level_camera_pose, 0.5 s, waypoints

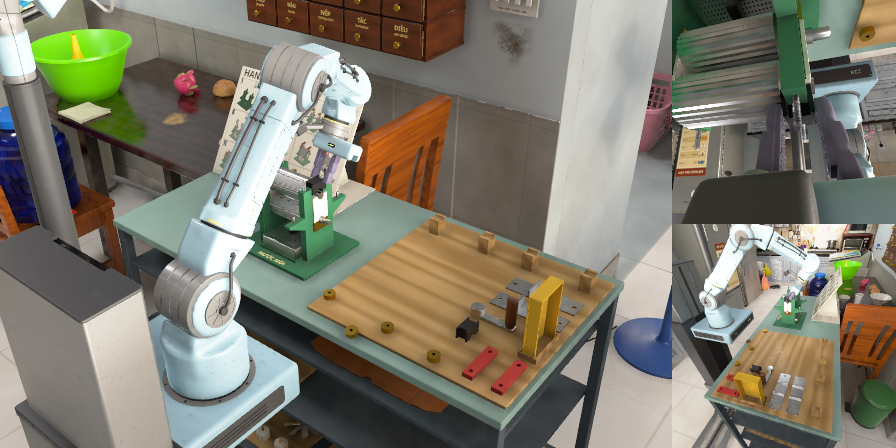R -60 754 1463, -36 87 -35, 75 5 -65, 24. Base. Camera 955, -1 52 86, 100 3 0
R485689616464587465575505435024 B500500500

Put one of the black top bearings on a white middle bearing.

R485689616468587462576500435034
